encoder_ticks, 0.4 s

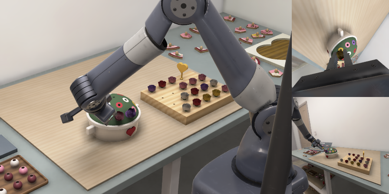R joints -42 46 88 -52 63 -21, 498 191 127, 44 -55 -72, 90 21 39, 21. Torso joints 530. Base. Camera -461 935 881, 63 -60 -50, -68 -74 3
1565,2566,3050,1460,2759,1814,21,530,0,0,2048

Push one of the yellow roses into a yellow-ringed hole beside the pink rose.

1587,2584,3058,1435,2736,1827,15,530,0,0,2048
